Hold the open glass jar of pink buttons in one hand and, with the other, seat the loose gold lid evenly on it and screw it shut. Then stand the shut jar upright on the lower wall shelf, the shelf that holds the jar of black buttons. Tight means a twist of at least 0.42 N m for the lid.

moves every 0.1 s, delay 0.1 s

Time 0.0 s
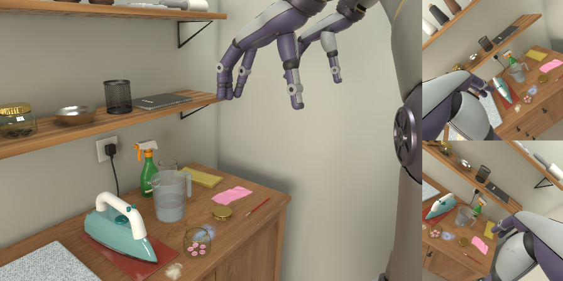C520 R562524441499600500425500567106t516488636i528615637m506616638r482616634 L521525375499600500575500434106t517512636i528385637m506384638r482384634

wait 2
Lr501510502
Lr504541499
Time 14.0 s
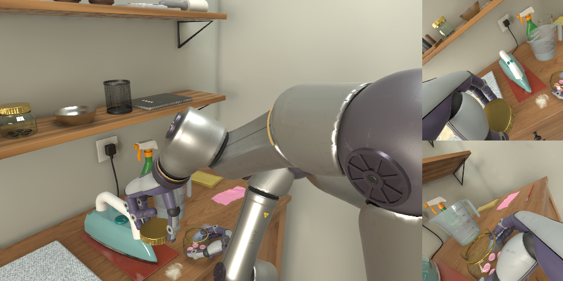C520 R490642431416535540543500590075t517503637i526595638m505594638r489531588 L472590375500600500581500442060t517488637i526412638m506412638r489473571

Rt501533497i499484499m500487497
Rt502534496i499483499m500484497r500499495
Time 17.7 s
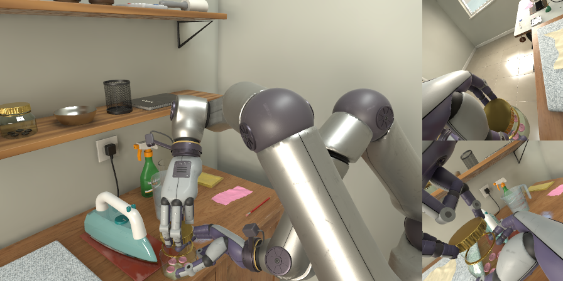C520 R483613383408536484483500598071t517506637i526594638m506594638r489528570 L481596381500600500506500600060t517488637i526412638m506412638r489472571

L500504500
L500505500
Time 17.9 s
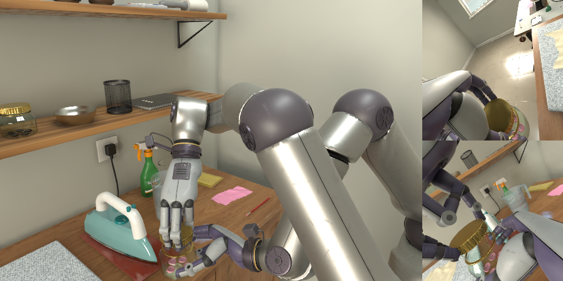C520 R483613383408536484483500598071t517506637i526594638m506594638r489528570 L481596381500600500506500600060t517488637i526412638m505412638r489472571

L500505500
L500504500
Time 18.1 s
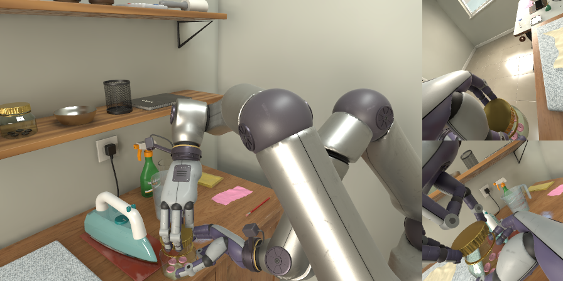C520 R483613383408536484483500599071t517506637i526594638m506594638r489528570 L481598381500600500506500600060t517488637i526412638m505412638r489472571

L500504500
L500505500
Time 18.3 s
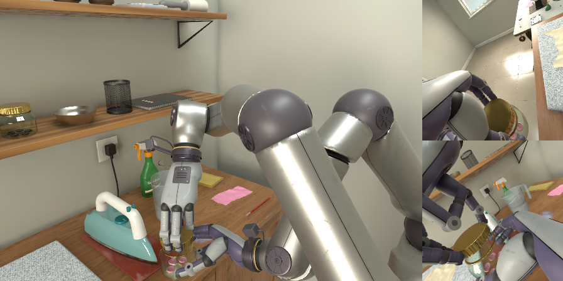C520 R483613383408536484483500599071t517506637i526594638m505594638r489528570 L481598381500600500506500600060t517488637i526412638m505412638r489472571

L500505500
L500505500
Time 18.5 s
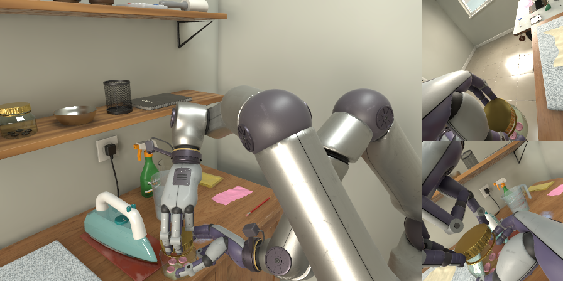C520 R483613383408536484483500599071t517506637i526594638m505594638r489528570 L481600381500600500506500600060t517488637i526412638m505412638r489472571

L500504500
L500503500
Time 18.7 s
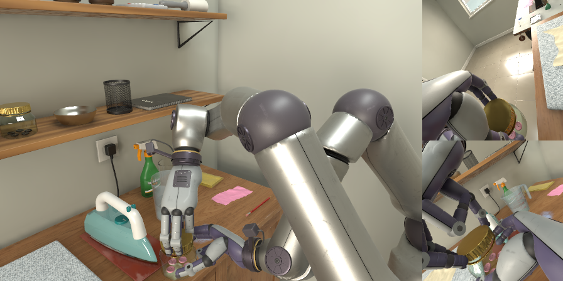C520 R483613383408536484483500598071t516506637i526593638m506594638r489528570 L481601381500600500506500600060t517488637i526412638m505412638r489472571

hold
hold
L500501500500502500500
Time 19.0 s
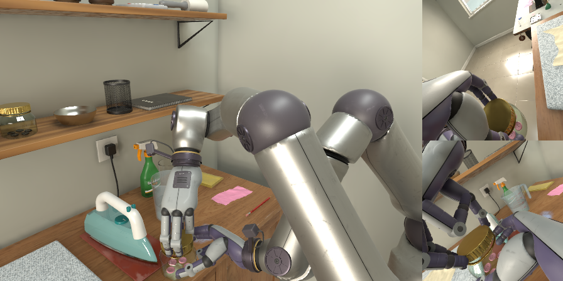C520 R483613383408536484483500599071t516506637i526593638m505594638r489528570 L481601381500600500506500600060t517488637i526412638m505412638r489472571

L500501500500511500500
L500501500500523500500
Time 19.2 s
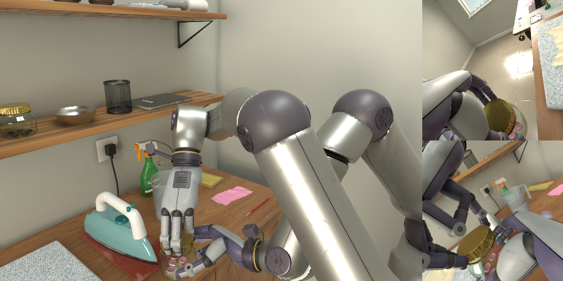C520 R483613383408536484483500599071t516506637i526593638m505594638r489528570 L481601381500600500507500600060t517488637i526412638m505412638r489472571

Rt504534495m500484497 L500501500500536500500
L500500500500546501500
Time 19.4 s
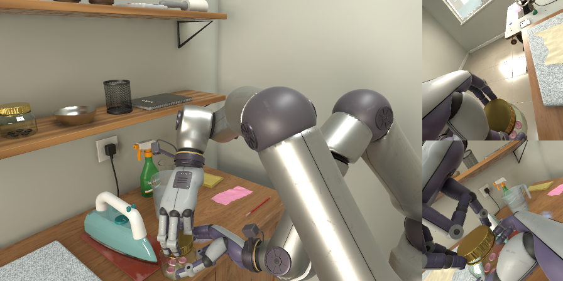C520 R483613383408536484483500599071t516506637i526593638m505594638r489528570 L481601381500600500522500598060t517488637i526412638m505412638r489472571

L500500500500549501500
L500501500500549501500
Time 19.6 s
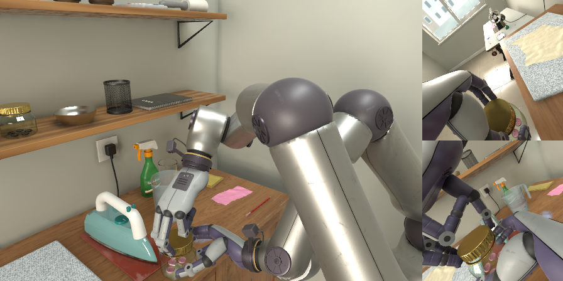C520 R482613383408536484483500599071t516507637i526594638m506594638r489528570 L481601381500600500553500585060t517488637i526412638m506412638r489472571

L500501500501549500500
L500500499501549500500
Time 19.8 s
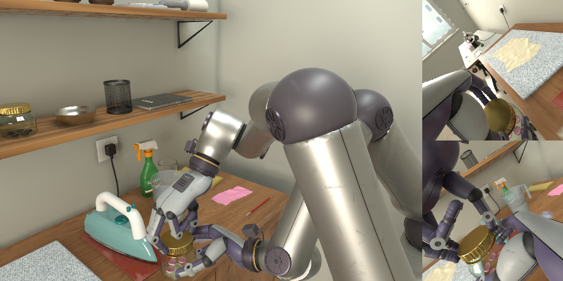C520 R482613383408536484483500599071t517507637i526594638m506594638r489528570 L481601381500600500580500560060t517488637i526412638m506412638r489472571

L500500499501550501500
L501501500501550501500
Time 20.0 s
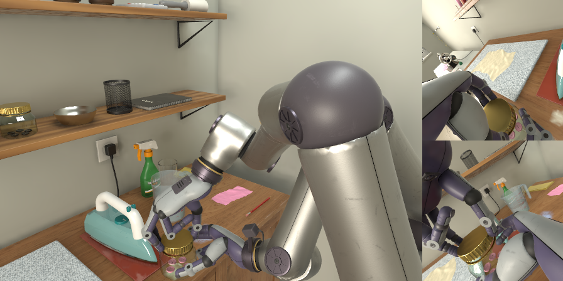C520 R483613383408536484483500599071t517507637i526594638m505594638r489528570 L481601381501600500596499528060t518488637i526412638m506412638r489472571

L501501500501549500500
L501500499501550500500
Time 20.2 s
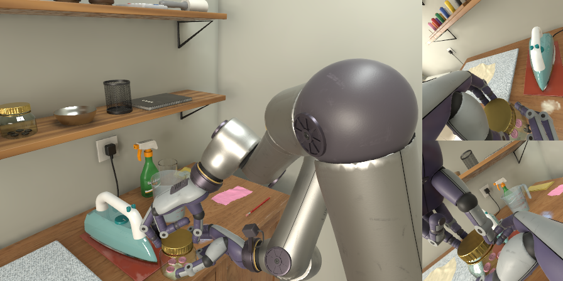C520 R483613383408536484483500599071t517507637i526594638m506594638r489528570 L481601381500600500600500492060t518488637i526412638m505412638r489472571

L500500499501548501500
L500500499501540501500
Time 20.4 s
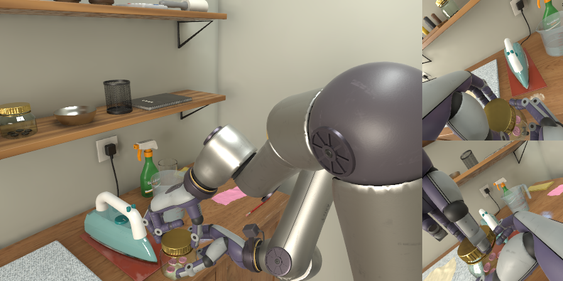C520 R483613383408536484483500599071t516507637i526594638m505594638r489528570 L481601381501600499590499457060t518488637i526412638m506412638r489472571

L500500499501532500500
L499500500501527500500
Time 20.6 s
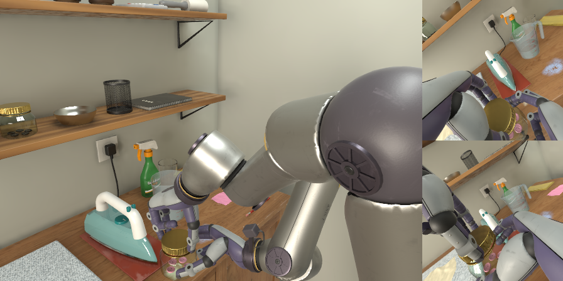C520 R483613383408536484483500599071t516506637i526593638m505594638r489528570 L481601381500600499573499432060t518488637i526412638m506412638r489472571

L499501499500525501500
L499501499500525501500
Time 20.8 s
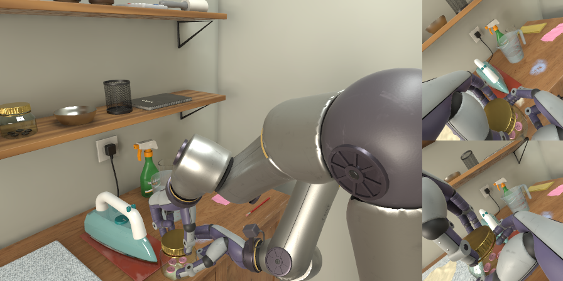C520 R483613383408536484483500599071t516506637i526593638m506594638r489528570 L481601381500600500558500418060t518488637i526412638m505412638r489472571

L499501500500526500500
L500501500500529500500t499467493
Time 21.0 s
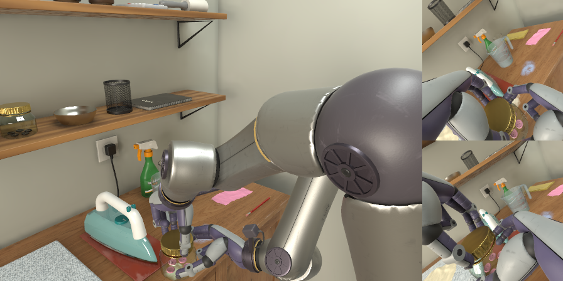C520 R483613383408536484483500599071t516506637i526593638m505594638r489528570 L481602381500600500542500409060t518488637i526412638m506412638r489472571

L501501500499533500500
Rt505534496 L500501500499540500500
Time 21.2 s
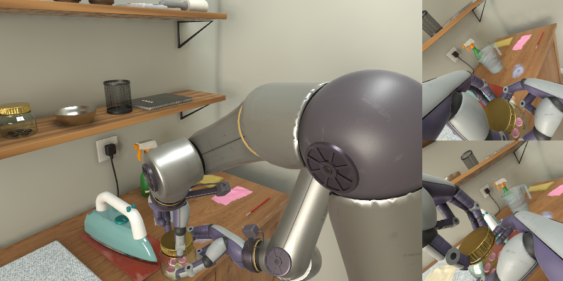C520 R482613383408536484483500599071t516506637i526593638m505594638r489528570 L481602381500600500522500402060t518488637i526411638m505412638r489472571

L500502500500547500500
L500502500500550500500
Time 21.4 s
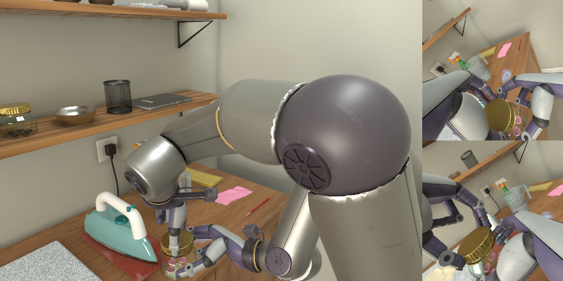C520 R483613383408536484483500599071t516506637i526593638m505593638r489528570 L481602381500600499494499400060t518488637i526411638m506412638r489472571

L500502500500550500500
L499502499499546500500
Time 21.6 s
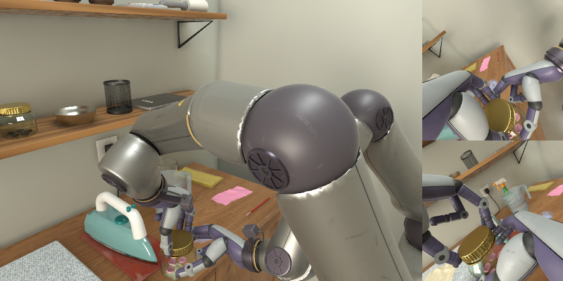C520 R483613383408536484483500599071t517506637i526593638m505593638r489528570 L482602382499600500459500409060t517488637i526412638m505412638r489472571

L499502498499539500500
L499502499499532500500
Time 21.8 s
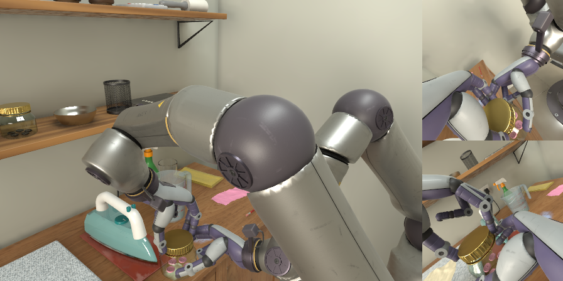C520 R483613383408536484483500599071t517506637i526593638m506593638r489528570 L482602382499600501430500428060t517488637i526412638m505412638r489472571

L499502499499525500500
L500502499499521500500
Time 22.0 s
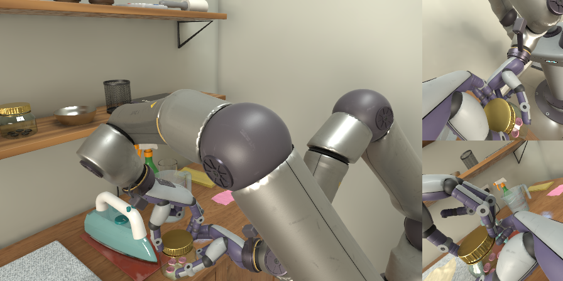C520 R483613383408536484483500599071t517506637i526593638m505593638r489528570 L481602382500600501415501447060t517488637i526412638m506412638r489472571

L500502498499519500500
L499502499498518501500
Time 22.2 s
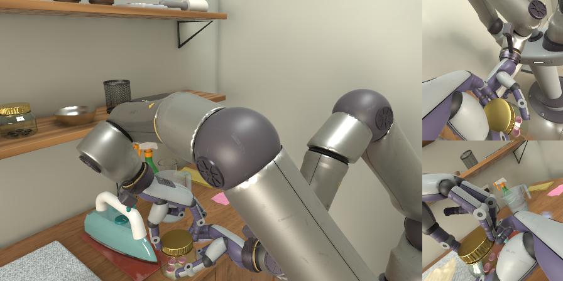C520 R483613383408536484483500599071t517506637i526593638m506593638r489528570 L482602382500600501408501461060t517488637i526412638m506412638r489472571

L499502499498519501500
L499502499499520501500t498467494i499517497
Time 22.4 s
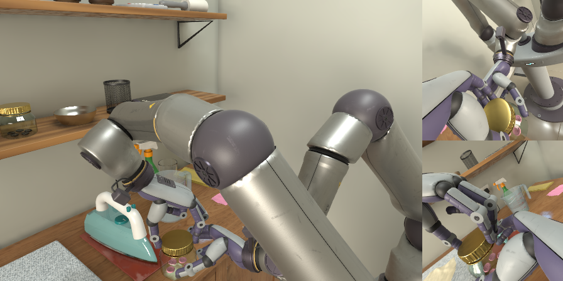C520 R483613383408536484483500599071t517506637i526593638m506593638r489528570 L482602381500600501404501473060t518488637i526411638m506412638r489472571

L499502498499519501500
L499502498499516501500
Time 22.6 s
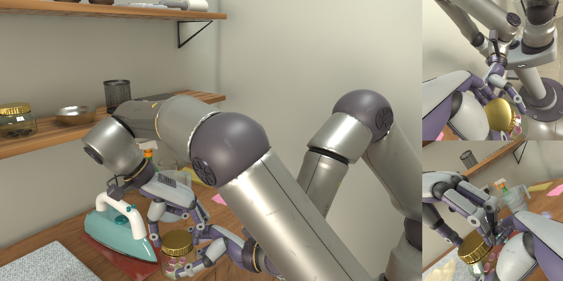C520 R483613383408536485484500599071t518506637i526593638m506593638r489528570 L482602382500600501401500487060t520488637i526411638m505412638r489472571

L499501498499512500500
R500500500500500500500 L500500500500497500500t494467494i499517498
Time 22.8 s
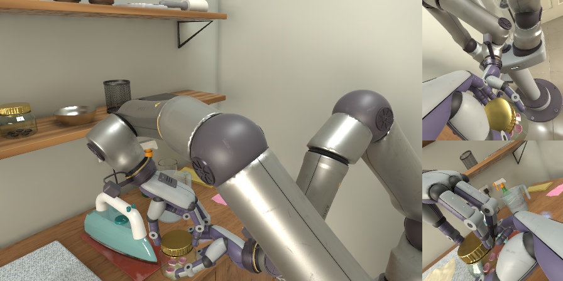C520 R483613383408536485484500599071t518506637i526593638m506593638r489528570 L482602382500600501400500499059t520488637i526411638m506413637r489472571

hold
hold
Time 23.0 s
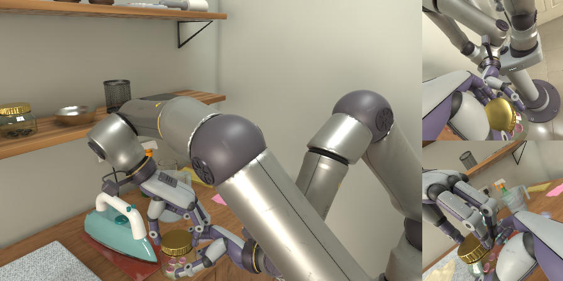C520 R483613383408536486485500599071t519506637i526593638m506593638r489528570 L482602382501600502400501498060t520488637i526412638m506413638r489472571

Rt500534495
hold
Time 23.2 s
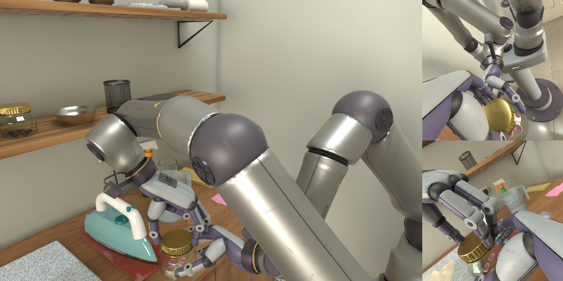C520 R483613383408536486485500599071t519506637i526593638m506593638r489528570 L482602382500600501400501495060t517489637i526412638m505413638r489472571

Lt497476497i500511499m500512497
L500500500t499493500i500503500m500503500
L500499500t500501500i500499500m500499500
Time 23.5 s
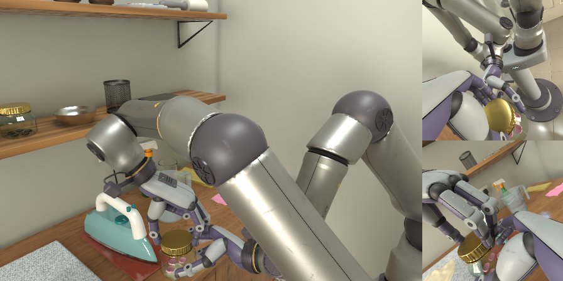C520 R482613383408536486485500599070t518506637i526593638m505593638r489528570 L482602382500600501400500495060t518489637i526412638m505413638r489472571

Lt500501500i500499500m500499500
Lt499501500i500498500m500498500
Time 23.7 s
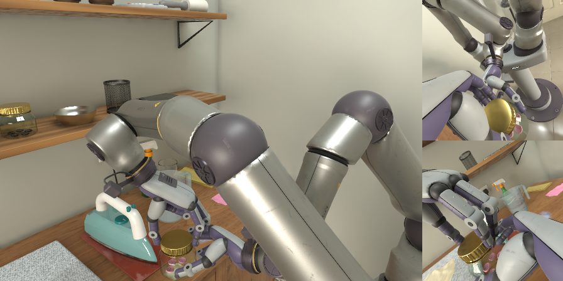C520 R482613383408536486485500599070t518506637i526593638m505593638r489528570 L482601382500600501400500495063t518490637i526411638m506412638r489472571

R500500500500499500500 L500500500500501500500t499502500i500498500m500498500
L500499500t499505500i501494500m500494500r500500504
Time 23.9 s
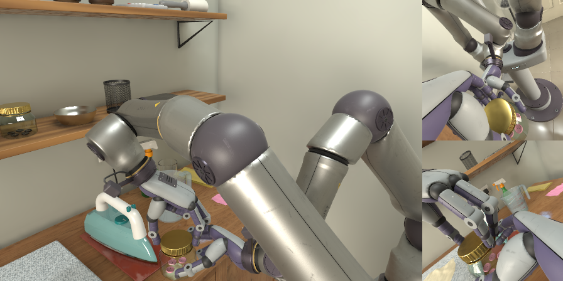C520 R482613383408536485484500599071t518506637i526593638m505593638r489528570 L482601382500600501400500496065t518491637i526410638m506411638r489472571

L500495500t499509500i501490500m500489500r500499510
L499490499500499500500t499507500i501491500m500490500r500499510
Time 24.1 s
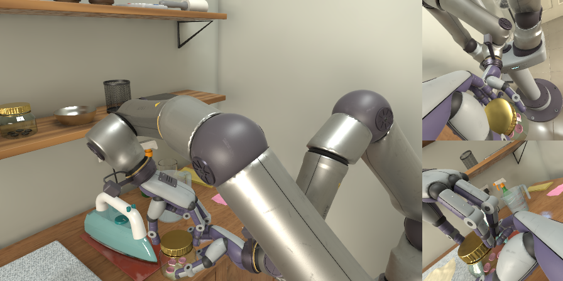C520 R482613383408536485484500599071t517506637i526593638m505593638r489528570 L482601382500600501400500496069t518493637i526407638m505408638r489472571

L499483498500495500500t499503500r500498510
R501499502 L497477496500489500500r500498508
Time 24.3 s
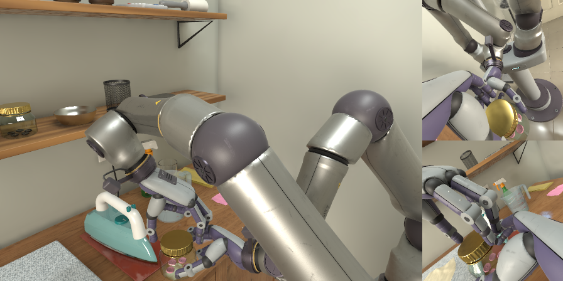C520 R482613383408536485484500599071t517506637i526593638m506593638r489528570 L481599382500600501400500496082t517499637i527400638m505400638r489471579

R504495507 L494472492500481500500r500499506
R508490515 L491472489500476500500t500499500
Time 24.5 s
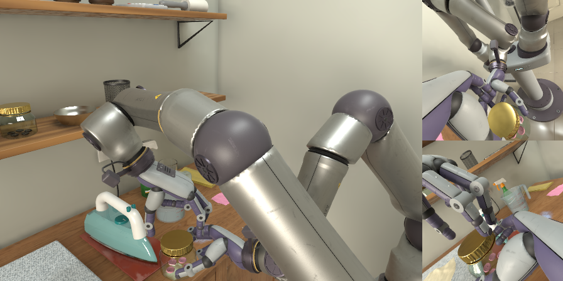C520 R483613383408536485484500599071t517506637i526593638m506593638r489528570 L481594381500600501401500488084t517500637i527399638m505399638r489470585

R512484524500501500500 L489476486500478500500
R516480534500503500500 L489483487500484499500
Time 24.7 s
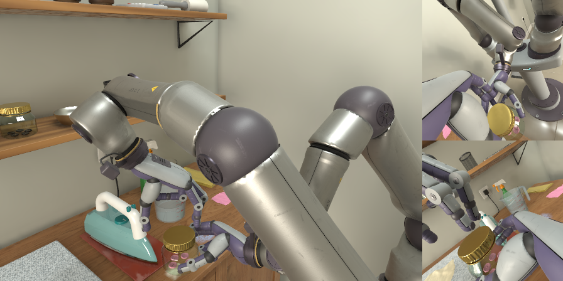C520 R484611386408536485484500599071t517506637i526593638m505593638r489528570 L479588378499600501404500471084t517499637i527399638m505398638r489470587

R519475542500504500500 L492490490500490499500
R520472548500504500500 L495495494500495500500
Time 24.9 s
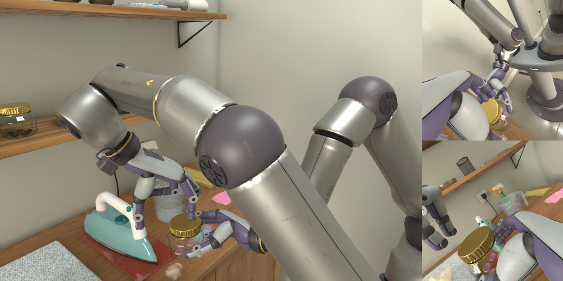C520 R488607393408536486485500599071t517506637i526593638m506593638r489528570 L477584376500600501409500459084t517499637i527399638m506398638r489470588

R521471551500505500500 L498498497
R521471552500506500500
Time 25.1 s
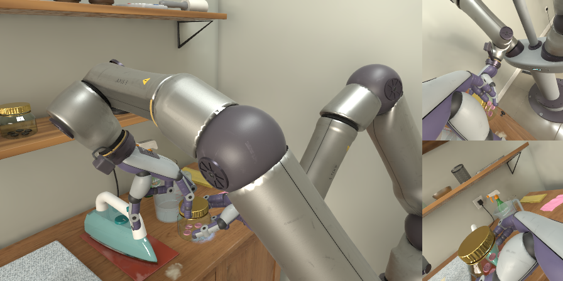C520 R492601404407536489488500599071t517506637i526593638m505593638r489528570 L476583374500600501411500455084t517499637i527399638m505398638r489470588

R520471552500507500500 L500500500500500500500
R518473552500507500500 L500500500
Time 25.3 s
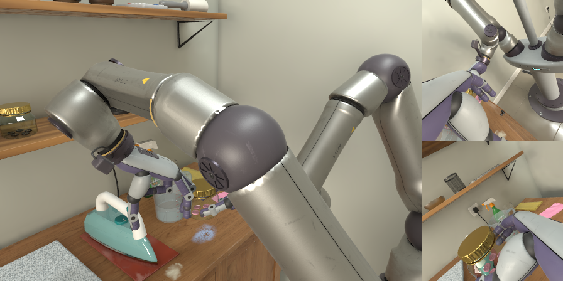C520 R496595415407536493492500600071t517506637i526593638m505593638r489528570 L475583374500600501411500455084t517499637i527399638m505398638r489470588

R517473552500507501500
R517473552501508501500
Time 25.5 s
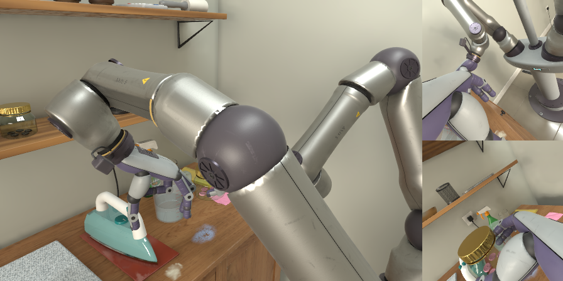C520 R500589427407536497497500600071t517506637i526593638m506593638r489528570 L475583374500600501411500455084t517499637i527399638m506398638r489470588

R517473554501508500500
R515475553500508500500
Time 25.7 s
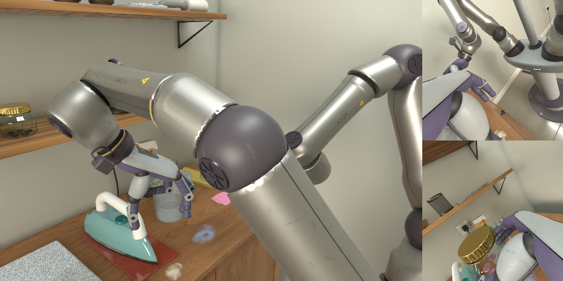C520 R504583439407535503503500600071t517506637i526593638m506593638r489528570 L475583374500600501411500455084t517499637i527399638m505398638r489470588

R515474554500508500500
R515474555500508500500
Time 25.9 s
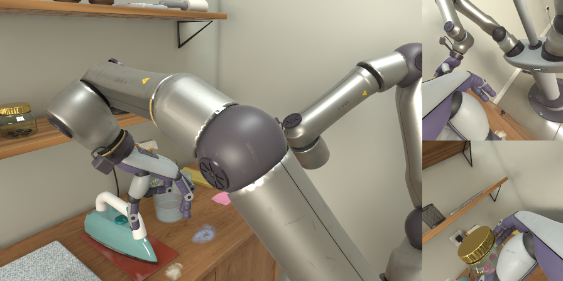C520 R507578450407536508508500600071t517506637i526593638m505593638r489528570 L475583374500600501411500455084t517499637i527399638m506398638r489470588

R514475555500508501500
R513476556500508501500
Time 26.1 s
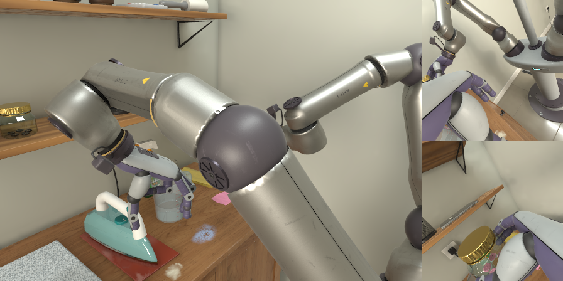C520 R510572462408536513514500599071t517506637i526593638m505593638r489528570 L475583374500600501411500455084t517499637i527399638m505398638r489470588

R511477555500508500500
R509476556501508500500
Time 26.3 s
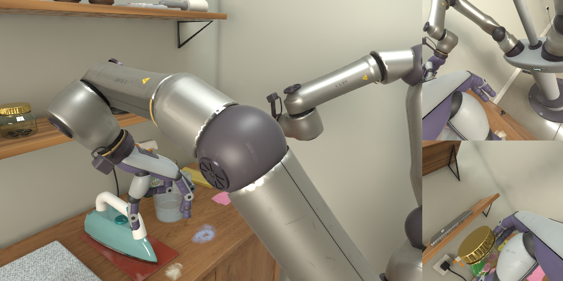C520 R513567475408535518519500598071t517506637i526593638m505593638r489528570 L475583374500600501411500455084t517499637i527399638m506398638r489470588

R506477558501508500500
R504479558500507500500
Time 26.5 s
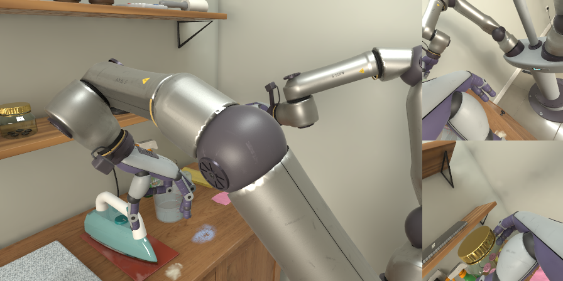C520 R515562487409535523525499597071t517506637i526593638m505593638r489528570 L475583374500600501411500455084t517499637i527399638m505398638r489470588

R499480559500506500500
R494482559500506501500
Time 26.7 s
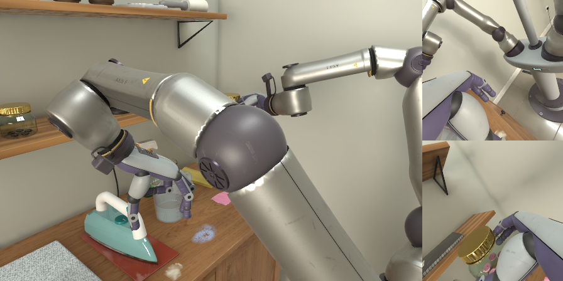C520 R516557500411535528530499595071t517506637i526593638m506593638r489528570 L475583374500600501411500455084t517499637i527399638m505398638r489470588

R488485557500505501500
R483487557501504500500
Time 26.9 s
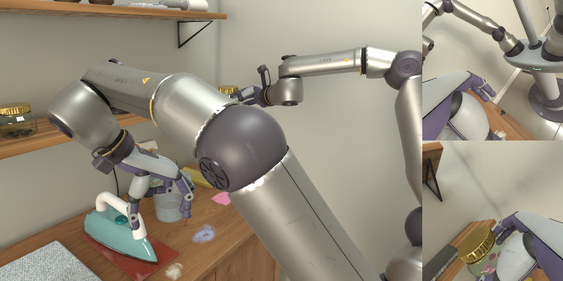C520 R515553513412535532534500594071t517506637i526593638m505593638r489528570 L475583374500600501411500455084t517499637i527399638m506398638r489470588

R474490557501503500500
R469494552
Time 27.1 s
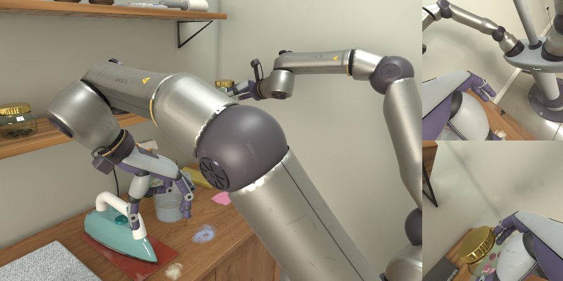C520 R511550525413535534536499593071t517506637i526593638m506593638r489528570 L475583374500600501411500455084t517499637i527399638m505398638r489470588

R466498542
R467501534
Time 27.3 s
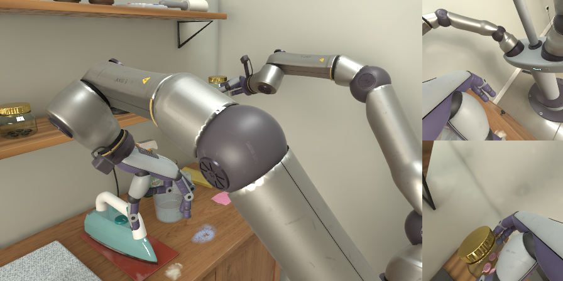C520 R505549537414536535538499593071t517506637i526593638m505593638r489528570 L475583374499600501411500455084t517499637i527399638m505398638r489470588

R469503525
R475503518
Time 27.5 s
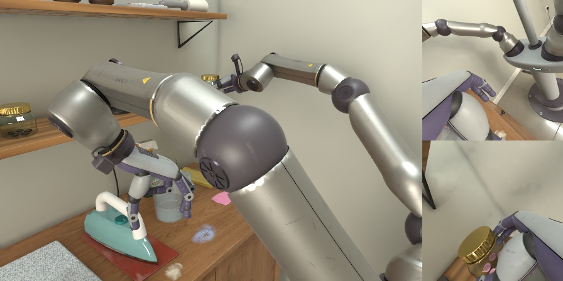C520 R498548545413536535537499593071t517506637i526593638m506593638r489528570 L475583374499600501411500455084t517499637i527399638m505398638r489470588

R481503511
R488503507
